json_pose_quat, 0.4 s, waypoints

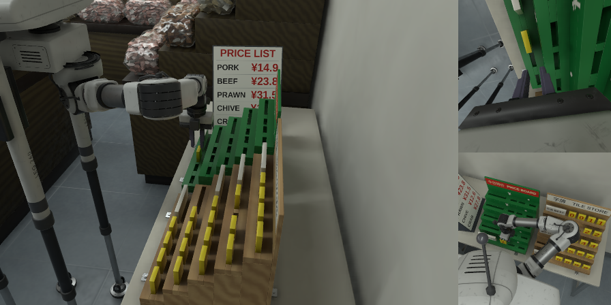R 544 157 131, 1 0 -100, 100 0 1, 22. Base. Camera 761 -900 783, -8 84 -54, 99 12 3
{"arm": {"position": [0.544, 0.157, 0.131], "rotation": [0.003, 0.707, 0.707, 0.002], "gripper": 0.022}, "base": [0.000, 0.000, 0.000]}

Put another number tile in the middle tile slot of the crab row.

{"arm": {"position": [0.561, -0.001, 0.146], "rotation": [0.003, 0.707, 0.707, 0.000]}}
